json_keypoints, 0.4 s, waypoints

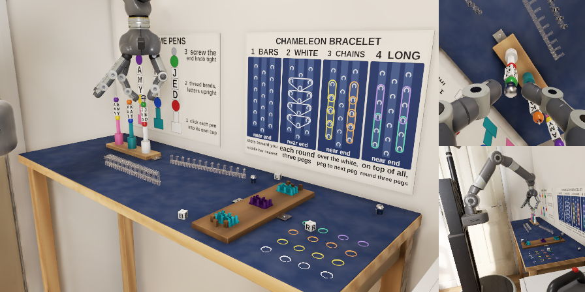R 628 129 186, 0 0 -100, -71 70 0, 22, tips 0 -24 176, 30 119 162, 0 21 178, -30 125 157. Base. Camera -156 -706 336, 78 57 -26, 59 -81 0
{"arm": {"points": [628.6, 129.3, 306.4, 643.0, 114.2, 186.4, 613.4, 143.4, 186.4], "thumb": [0.0, -23.7, 175.5], "index": [30.3, 118.6, 162.4], "middle": [0.0, 21.2, 178.1], "ring": [-30.3, 124.6, 157.1]}, "base": [0.0, 0.0, 0.000]}

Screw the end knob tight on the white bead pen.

{"arm": {"points": [628.8, 129.4, 305.2, 636.3, 122.5, 185.2, 622.0, 136.5, 185.2], "thumb": [0.0, -16.9, 175.5], "index": [30.3, 125.0, 156.4], "middle": [0.0, 12.3, 178.1], "ring": [-30.3, 124.5, 157.2]}}
